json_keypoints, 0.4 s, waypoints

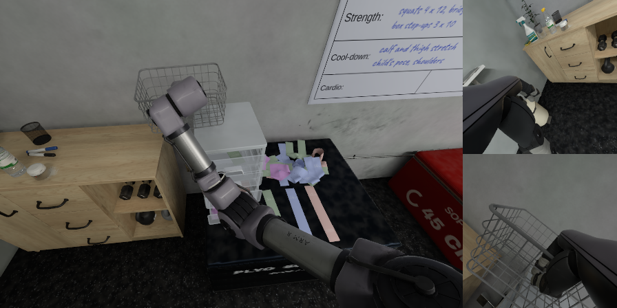R 687 -417 564, 35 -24 -91, 74 -52 42, 0, tips 15 34 124, 20 48 125, 5 48 122, -11 47 121, -29 50 109. L 592 426 359, 0 0 -100, -100 0 0, 96, tips 15 12 123, 26 -105 124, 5 -106 125, -16 -106 122, -40 -102 103. Base. Head -53 46. Camera 209 -64 926, 42 -55 -72, -79 -61 0
{"right": {"points": [645.1, -387.9, 672.3, 679.4, -412.1, 559.4, 694.1, -422.6, 567.9], "thumb": [14.6, 34.2, 123.6], "index": [20.5, 48.0, 124.8], "middle": [5.0, 48.0, 121.9], "ring": [-10.7, 46.8, 120.7], "little": [-28.6, 49.5, 108.6]}, "left": {"points": [591.6, 425.6, 479.5, 533.7, 425.5, 359.4, 649.7, 425.6, 359.5], "thumb": [15.0, 12.0, 123.1], "index": [25.9, -105.4, 124.4], "middle": [5.0, -106.2, 125.3], "ring": [-16.1, -106.3, 121.7], "little": [-39.7, -102.0, 103.2]}, "base": [0.0, 0.0, 0.000], "head": [-0.918, 0.800]}

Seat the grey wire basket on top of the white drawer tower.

{"right": {"points": [644.0, -387.2, 673.6, 679.7, -412.7, 561.5, 694.4, -423.1, 570.3], "thumb": [20.6, 72.4, 103.6], "index": [18.5, 29.5, 115.8], "middle": [5.0, 42.0, 118.0], "ring": [-10.7, 41.7, 118.2], "little": [-30.4, 48.1, 108.5]}, "left": {"points": [591.9, 425.0, 479.4, 534.0, 424.8, 359.3, 650.0, 424.9, 359.4]}, "base": [-74.3, -58.7, 0.000]}
